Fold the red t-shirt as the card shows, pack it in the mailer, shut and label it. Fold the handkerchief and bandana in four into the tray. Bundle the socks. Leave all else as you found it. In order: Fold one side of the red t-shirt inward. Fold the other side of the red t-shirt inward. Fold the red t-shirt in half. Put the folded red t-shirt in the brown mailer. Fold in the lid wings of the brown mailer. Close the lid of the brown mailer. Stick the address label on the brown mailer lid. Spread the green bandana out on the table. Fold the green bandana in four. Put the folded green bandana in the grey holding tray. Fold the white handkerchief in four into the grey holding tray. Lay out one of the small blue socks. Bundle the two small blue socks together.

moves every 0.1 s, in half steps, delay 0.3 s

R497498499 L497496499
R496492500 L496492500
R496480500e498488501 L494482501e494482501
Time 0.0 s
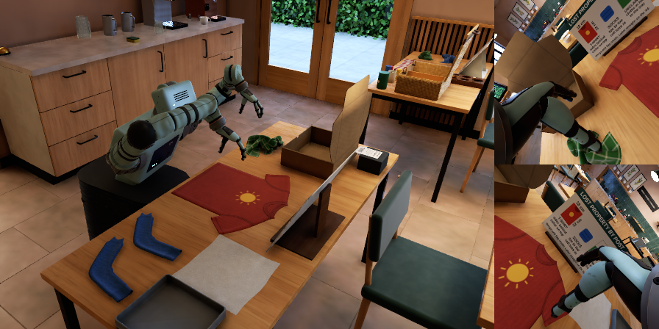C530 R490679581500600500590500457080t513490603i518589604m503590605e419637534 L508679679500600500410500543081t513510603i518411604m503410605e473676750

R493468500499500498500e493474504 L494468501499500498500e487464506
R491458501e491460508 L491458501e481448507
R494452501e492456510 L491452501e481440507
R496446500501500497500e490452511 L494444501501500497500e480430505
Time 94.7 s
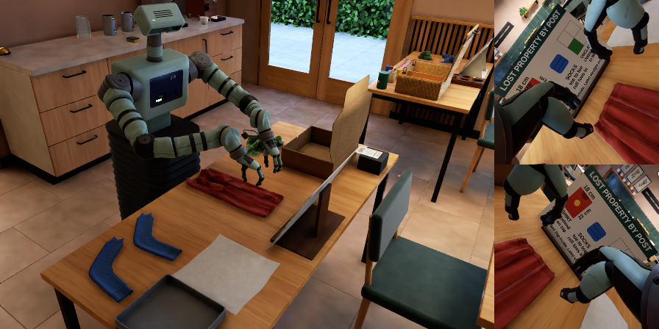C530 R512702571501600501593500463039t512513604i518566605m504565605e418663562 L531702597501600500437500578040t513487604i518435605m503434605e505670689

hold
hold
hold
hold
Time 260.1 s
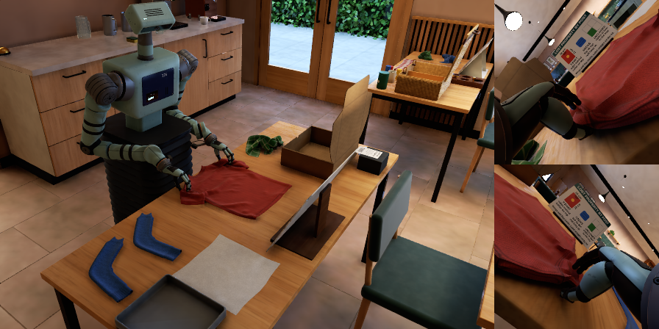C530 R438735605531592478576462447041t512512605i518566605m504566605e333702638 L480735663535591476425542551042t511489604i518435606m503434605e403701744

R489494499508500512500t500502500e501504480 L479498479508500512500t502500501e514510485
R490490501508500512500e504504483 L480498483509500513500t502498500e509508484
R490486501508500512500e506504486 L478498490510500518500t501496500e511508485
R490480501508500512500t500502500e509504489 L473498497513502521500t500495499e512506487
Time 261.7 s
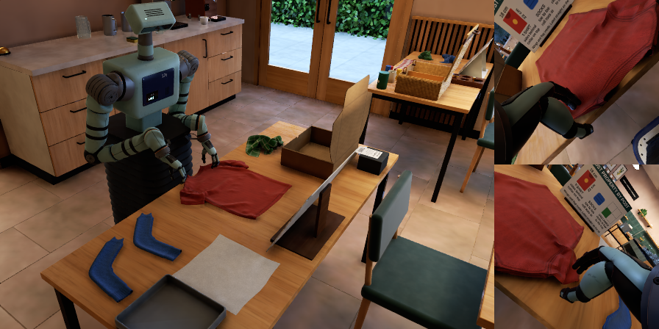C530 R433723604506600496582493443040t513513605i518566605m504566605e342707626 L460736661486599510419483556040t513487604i518435606m503434605e413706733

R500496500t500502500i500498500m500498500 L499496501t500498500i500502499m500502500
R503492500503496503500t500505499i500497500m500499500e512502489 L501486501499498499500t500495500i500503500m500501500e511502506
R508486500502490506500t500501500i500498500m500499500e521506476 L504474502496498496500t500498500i500501500m500501500e525504513
R514480501504482507500e529506463 L507462502496500493500t500495499i500503500m500501500e528504513
R517476501504476507500e536506465 L513454502495500491500t500501500i500500501e532504509
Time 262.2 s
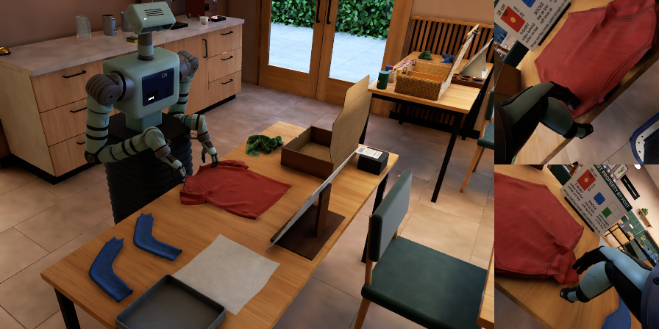C530 R433722604505600497583494444037t513515605i518564605m504564605e343707625 L460735661487599509419484556037t513485604i518436605m503435605e414707734

R515476502502472506500e530504471 L520456501495502494500e541504507
R514478506500470503500e523500469 L528462502496504496500i500499500e552506507
R515480508500468500500 L540468502496508496500e570504513
R516482509501466499500 L549470501496512496500e572500511
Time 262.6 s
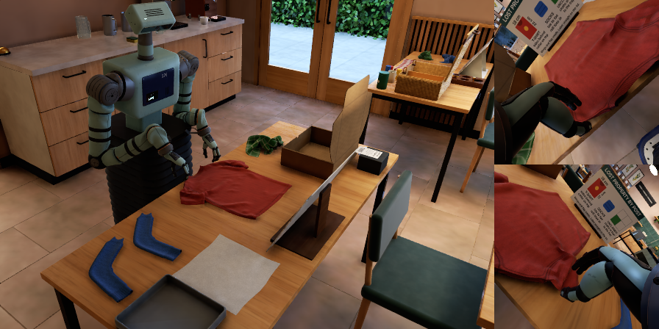C530 R436718604500600500591500459037t513515605i518564605m504564605e350708618 L463727662492600506418490557035t513484604i518437606m503436605e421708736

R516484512500466500500 L558472502496514496500e565498507
R515484514500468500500 L564474502496516496500
R513486512500466500500 L566476502496518496500
R513486515500466500500 L568478501496520496500
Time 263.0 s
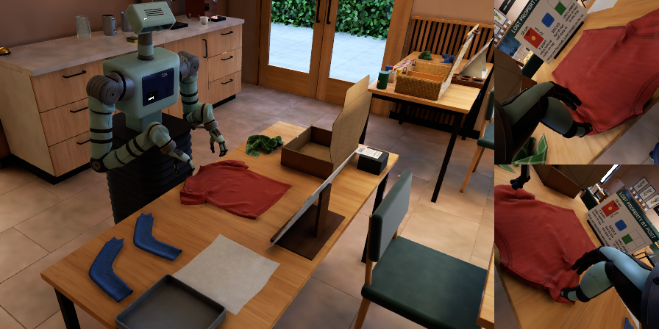C530 R440715607500600499599500484037t513515605i518564605m504564605e354707610 L474720662496600503423495564036t513485604i518437605m503436605e436708738

R515486516501466499500 L569480500497520497500
R516486521503466500500 L569480500497520497500
R517488522501466501500 L565482498497520497500
R516488524500466500500 L561484499499520499500
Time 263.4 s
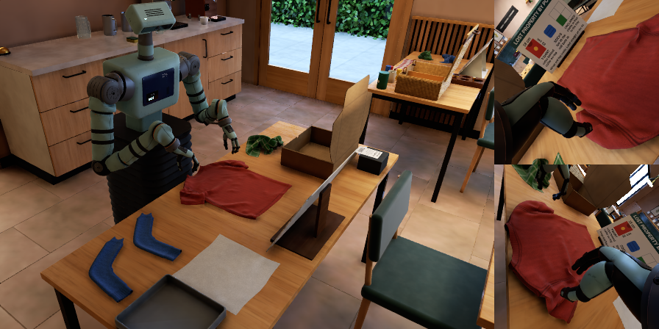C530 R444712610500600499599500510037t513515605i518564605m504564605e359706602 L490716662499600501433498574036t513485604i518437605m503436605e451705739

R517488528501466499500e532494482 L557484498499518499500
R518488532501466499500e538494488 L553484496499516499500
R519488539500466500500e542492490 L550486496500516500500
R523488547500466500500e547492493 L548486494500516500500
